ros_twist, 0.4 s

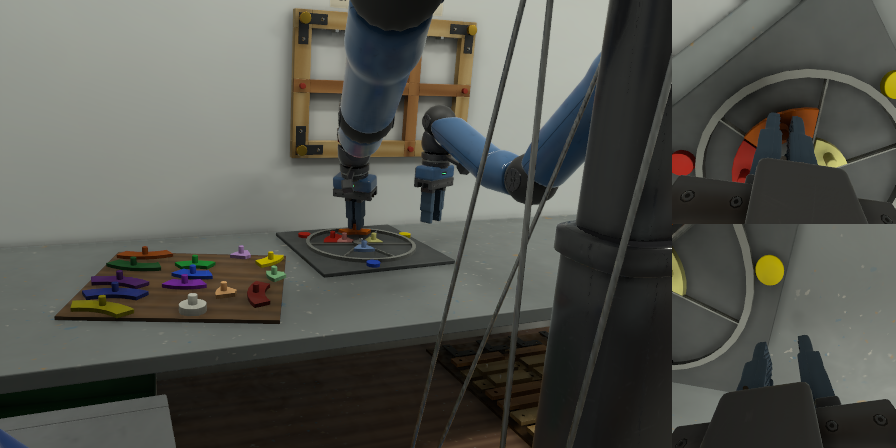R 617 -177 77, 0 0 -100, 46 -89 0, 28. L 708 -23 46, 15 -14 -98, -69 -72 0, 10. Base. Camera -569 533 409, 90 -35 -26, -36 -93 4

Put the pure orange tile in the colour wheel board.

right_twist: {linear: {x: 0.000, y: 0.000, z: 0.000}, angular: {x: 0.00, y: 0.00, z: 0.00}}
right_gripper: {position: 0.028}
left_twist: {linear: {x: -0.007, y: 0.002, z: -0.019}, angular: {x: 0.00, y: 0.00, z: 0.00}}
left_gripper: {position: 0.000}
cmd_vel: {linear: {x: 0.000, y: 0.000}, angular: {z: 0.000}}
